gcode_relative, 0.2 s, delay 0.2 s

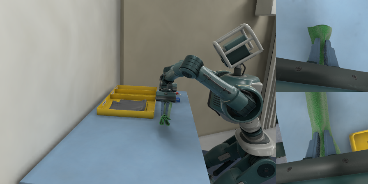R 403 -84 130, 0 49 -87, 100 1 0, 11. L 411 135 129, 1 53 -85, 100 -1 0, 10. Base. Camera 383 1272 555, 15 -95 -26, -99 -16 2

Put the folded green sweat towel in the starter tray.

T1 G91 G1 X0.0 Y0.0 Z0.0 A0.0 B0.0 C0.0 S1.7
T2 G91 G1 X0.0 Y0.0 Z0.0 A0.0 B0.0 C0.0 S1.2
M100 (base) 0.1 -34.3 -0.1
